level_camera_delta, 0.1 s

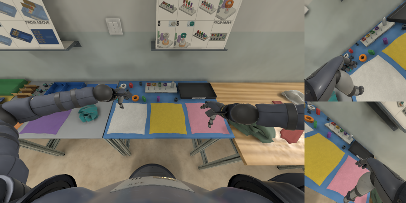R 301 495 285, 0 100 0, 0 0 100, 96, tips 15 -12 123, 21 106 124, 4 106 125, -13 107 122, -28 104 102. L -177 503 388, 2 100 0, -7 0 -100, 63, tips 15 -8 124, 21 -85 126, 4 -87 125, -12 -87 122, -27 -91 109. Base. Head 0 52. Camera 659, 0 79 62, 100 0 0

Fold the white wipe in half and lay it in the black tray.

R500500500 L471517493500504498491t500495500i500505500m500505500r500505500l500507501 E500500
